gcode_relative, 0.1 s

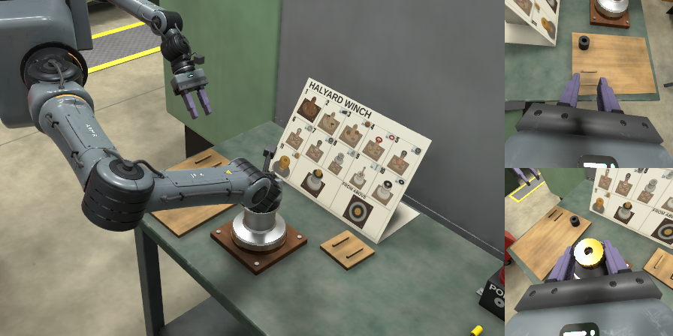R 468 -269 182, 27 77 -58, 95 -33 1, 54. L 404 138 157, 22 -68 -70, -95 -31 0, 34. Base. Camera 121 -1312 1050, 24 77 -60, 96 -27 3

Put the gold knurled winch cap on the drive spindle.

T1 G91 G1 X-0.1 Y-0.1 Z-3.5 A0.0 B0.0 C0.0 S43.8
